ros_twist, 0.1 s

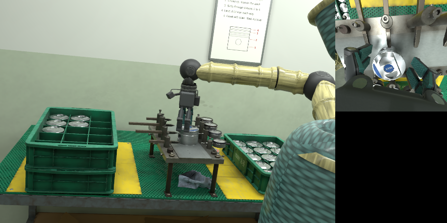R 727 -441 975, -1 0 -100, 48 -88 0, 96. Camera -37 742 1368, 57 -79 -23, -79 -60 11

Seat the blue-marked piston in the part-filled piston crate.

twist: {linear: {x: 0.000, y: 0.000, z: 0.000}, angular: {x: 0.00, y: 0.00, z: 0.00}}
gripper: {position: 0.075}
